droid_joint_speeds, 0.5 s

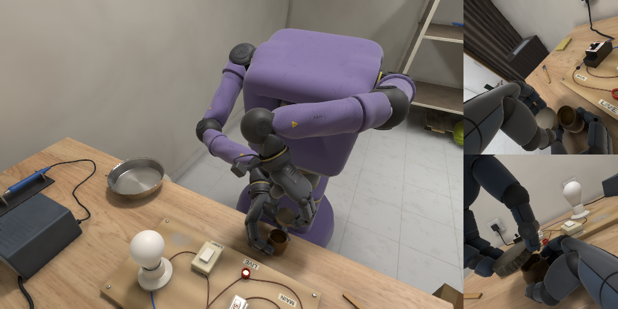R joints 71 5 -66 84 -3 -51 132, 693 103 820, 41 83 -39, 90 -44 0, 38, tips 17 12 106, 26 66 106, 7 66 106. L joints 121 -1 -105 53 83 -113 130, 664 109 891, -1 0 -100, -11 -99 0, 36, tips 17 -12 106, 26 -64 106, 7 -64 106. Torso joints 153. Camera 1034 158 1329, -70 -35 -62, -47 88 3

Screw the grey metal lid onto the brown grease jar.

[0.00, 0.00, 0.00, 0.00, 0.00, 0.00, 0.00, 0.72, 0.000, 0.000, 0.000, 0.000, 0.000, 0.000, 0.000, 0.000, 0.000, -0.03, -0.04, -0.01, -0.11, -0.03, 0.03, -0.06, 0.74, 0.000, 0.000, 0.000, 0.000, 0.002, 0.000, 0.000, 0.002, 0.000, 0.000]
